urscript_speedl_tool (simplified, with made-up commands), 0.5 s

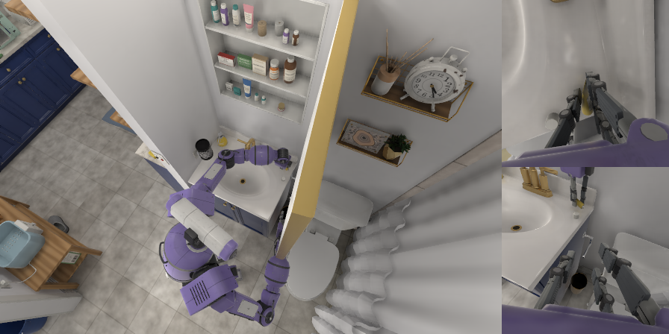R 137 1524 385, 17 53 83, 98 1 -21, 42. L 136 1573 744, 7 98 17, 51 -18 84, 16. Camera 2448, -5 90 43, 100 6 0

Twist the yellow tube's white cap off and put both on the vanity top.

right: speedl(in_tool([0.000, 0.000, 0.000, 0.00, 0.00, 0.00]), a=5)
right: rq_move(172)
left: speedl(in_tool([-0.001, -0.002, 0.008, 0.00, 0.00, 0.00]), a=5)
left: rq_move(233)
